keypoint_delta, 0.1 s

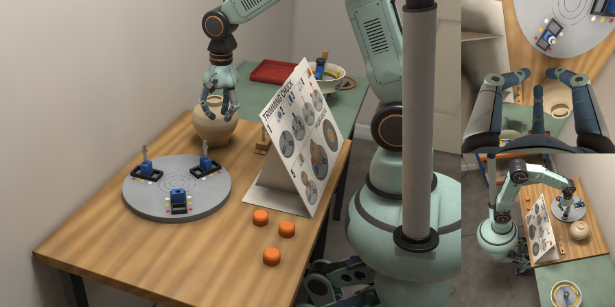R -26 583 1145, -1 100 -1, -68 0 73, 30, tips 0 -23 147, 20 12 146, -20 12 146. Base. Camera 766, 0 53 85, 100 0 0

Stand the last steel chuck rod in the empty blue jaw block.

R538506537504500497498500503i500500499m500500499 B500500500
